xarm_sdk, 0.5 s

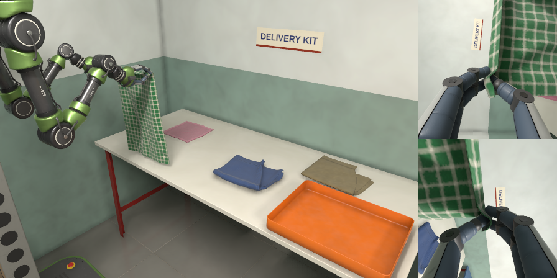R 609 -175 1339, 100 1 -7, 7 0 100, 0, tips 0 -4 145, 12 4 146, -12 2 147. L 608 111 1341, 84 -54 -5, -7 0 -100, 0, tips 0 4 145, 12 -3 147, -12 -4 147. Base. Camera -308 -1394 1704, 67 61 -43, 67 -74 -2
right.set_servo_cartesian([608.8, -174.6, 1339.5, 93.7, 0.1, 90.6])
right.set_gripper_position(0)
right.move_thumb(0.0, -4.0, 144.6)
right.move_index(11.5, 4.4, 146.4)
right.move_middle(-11.5, 2.4, 146.7)
left.set_servo_cartesian([608.4, 111.3, 1340.5, -93.1, -2.1, -122.4])
left.set_gripper_position(0)
left.move_thumb(0.0, 3.5, 145.4)
left.move_index(11.5, -3.5, 147.1)
left.move_middle(-11.5, -3.9, 147.1)
base.move(0.0, 0.0, 0.0)

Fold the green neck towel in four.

right.set_servo_cartesian([553.7, -174.7, 1339.2, 89.2, 0.1, 90.6])
right.move_thumb(0.0, 22.0, 127.8)
right.move_index(11.5, -16.5, 135.2)
right.move_middle(-11.5, -19.6, 134.7)
left.set_servo_cartesian([552.4, 113.1, 1339.0, -89.0, 0.2, -122.5])
left.move_thumb(0.0, -23.4, 127.9)
left.move_index(11.5, 19.2, 134.1)
left.move_middle(-11.5, 19.0, 134.4)
